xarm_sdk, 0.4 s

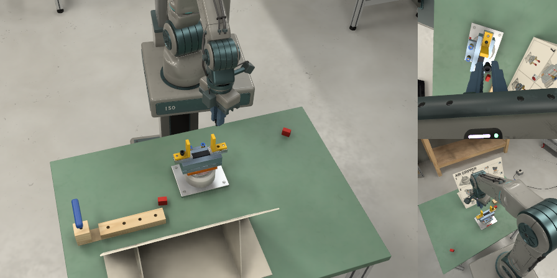R 428 33 256, 0 -1 -100, 88 48 0, 12. Base. Camera 1357 -195 1292, -63 14 -76, 19 98 3
arm.set_servo_cartesian([427.5, 33.4, 256.3, 180.0, 0.4, 118.4])
arm.set_gripper_position(95)
base.move(0.0, 0.0, 0.0)

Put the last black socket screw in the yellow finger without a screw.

arm.set_servo_cartesian([419.9, 46.4, 174.3, 180.2, 0.3, 98.2])
arm.set_gripper_position(0)
